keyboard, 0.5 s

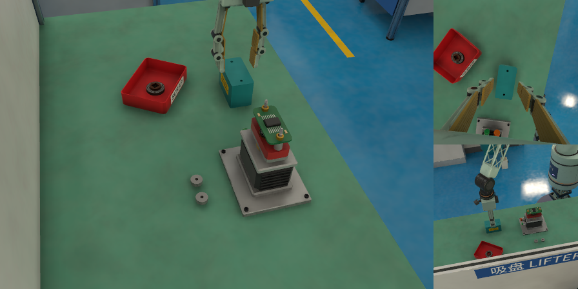R 73 621 874, 0 100 -1, 96 0 28, 73. Base. Camera 732, 3 73 68, 100 -3 0

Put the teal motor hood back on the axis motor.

> a1 f37 w2
